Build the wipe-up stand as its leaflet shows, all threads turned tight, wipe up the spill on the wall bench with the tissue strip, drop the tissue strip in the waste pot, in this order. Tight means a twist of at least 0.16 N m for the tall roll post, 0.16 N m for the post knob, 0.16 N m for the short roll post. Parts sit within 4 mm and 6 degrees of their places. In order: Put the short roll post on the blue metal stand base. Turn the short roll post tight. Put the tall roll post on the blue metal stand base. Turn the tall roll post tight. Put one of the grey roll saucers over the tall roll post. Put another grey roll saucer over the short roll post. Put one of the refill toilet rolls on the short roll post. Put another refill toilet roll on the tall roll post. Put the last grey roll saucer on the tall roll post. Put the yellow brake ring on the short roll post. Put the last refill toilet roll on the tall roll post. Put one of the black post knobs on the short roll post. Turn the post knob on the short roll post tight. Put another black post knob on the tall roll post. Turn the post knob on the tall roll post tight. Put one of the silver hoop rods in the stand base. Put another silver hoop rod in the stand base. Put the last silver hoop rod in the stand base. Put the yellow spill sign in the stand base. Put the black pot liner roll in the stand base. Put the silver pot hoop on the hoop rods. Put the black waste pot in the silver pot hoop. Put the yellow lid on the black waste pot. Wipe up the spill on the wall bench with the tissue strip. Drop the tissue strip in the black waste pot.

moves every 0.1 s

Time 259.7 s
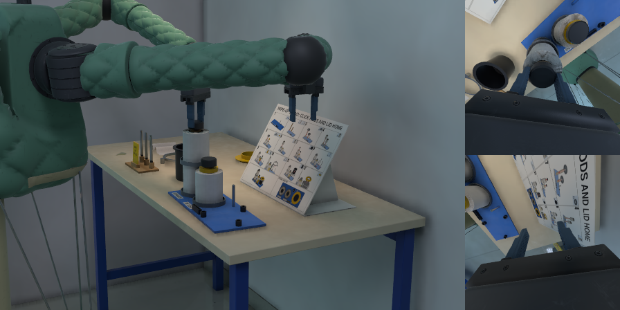C514 R556607787500600500594500535058e538545662 L473616810500600500444500417048e387522895

L498499501500558500500e503513502
L498499501500559500500
L498499501500558500500e503511501
L498499501500558501500
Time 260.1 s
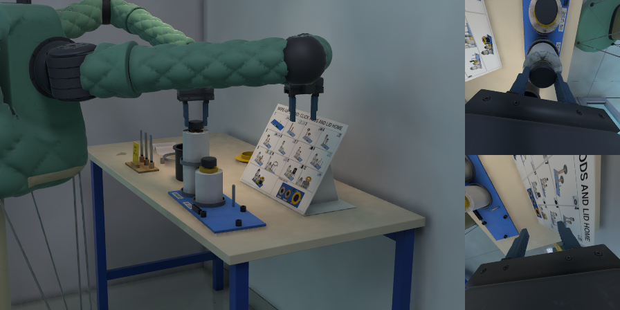C514 R556607787500600500594500535058e538545662 L473616810500600500401500486048e387526896

L498499501500559501500e504509500
L498499501500558500500
L498499501501559500500
L498499501501559500500e504511500
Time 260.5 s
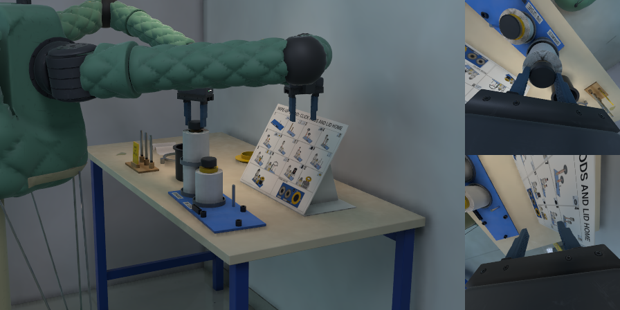C514 R556607787500600500594500535058e538545662 L473616810500600500424500565048e386530897

L499499501500558501500
L499499501501557501500e504507500
L498499501501559500500
L499499501501558500500e504508500
